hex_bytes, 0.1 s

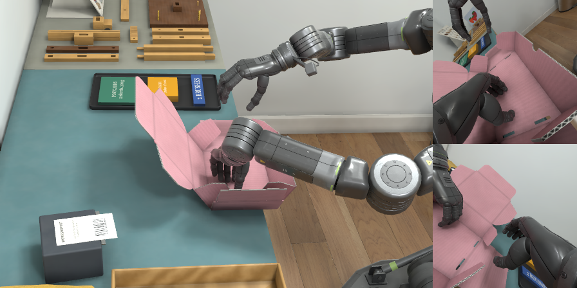R 96 821 1447, -37 92 -10, -89 -39 -23, 57, tips 16 11 125, 21 84 125, 4 83 125, -12 83 122, -27 85 109. L 91 925 1240, -1 100 0, 14 0 -99, 47, tips 15 -16 124, 21 -79 125, 4 -77 125, -12 -78 122, -28 -80 109. Base. Camera 1722, 3 55 84, 100 -5 0

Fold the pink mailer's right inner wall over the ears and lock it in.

75072D8407768247A866B8008008008008008008008008008008008008008008008008008008008008008A8800800800800800800800800800800800800800800800800800800
